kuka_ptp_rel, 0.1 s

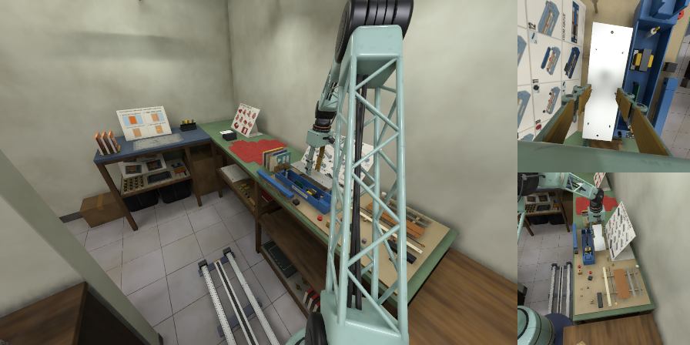R joints 44 38 89 0 52 -44, 632 -586 121, 1 -1 -100, 0 100 -1, 65. Torso joints 46. Base. Camera 56 162 648, 72 -45 -53, -53 -85 0

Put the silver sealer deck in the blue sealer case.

PTP_REL {A1 -0.49, A2 -1.22, A3 1.77, A4 0.01, A5 -0.52, A6 0.48}
GRIP(56.9)
